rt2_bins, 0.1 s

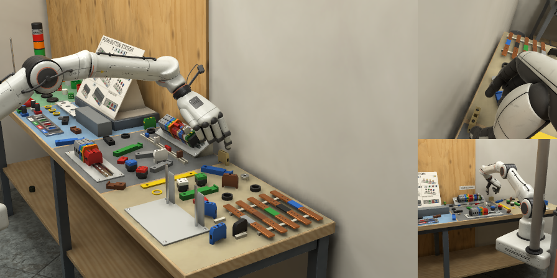R 790 -445 866, 37 -15 -92, -38 -93 0, 41, tips 21 24 176, 22 109 178, 9 62 105, -14 57 94, -30 55 85. Base. Camera -709 -1437 1532, 77 53 -34, 57 -82 0

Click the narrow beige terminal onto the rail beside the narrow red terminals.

0 128 128 128 128 128 128 178 128 128 128 128 128 128 128 128 128 128 128 128 128 128 128 128 128 128
